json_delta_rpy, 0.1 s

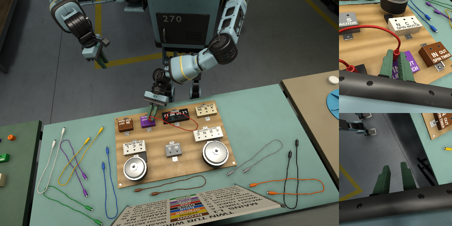R 379 -339 238, 0 15 -99, 100 1 0, 23. L 552 -115 60, 84 -20 -50, -24 -97 -2, 12. Base. Camera 975 68 916, -47 -10 -88, -12 99 -5

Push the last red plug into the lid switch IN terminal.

{"left": {"position": {"x": -0.1, "y": 0.2, "z": -2.6}, "grip": 0.00}}
